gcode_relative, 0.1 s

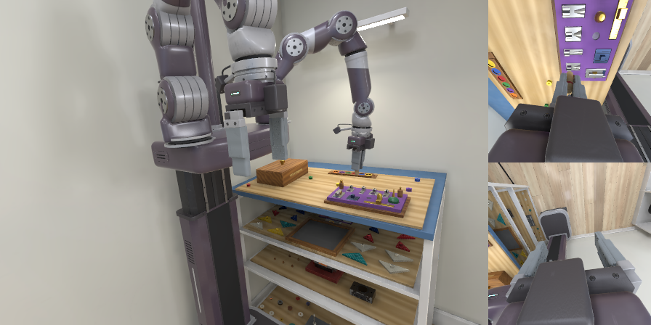R 332 -246 315, 0 0 -100, 0 -100 0, 94. L 298 385 133, -11 4 -99, -20 -98 -2, 14. Base. Camera 566 -549 405, -66 72 -23, 75 65 -11

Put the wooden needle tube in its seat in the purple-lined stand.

T2 G91 G1 X14.4 Y-13.9 Z-9.7 A0.0 B0.0 C-0.8 S8.8
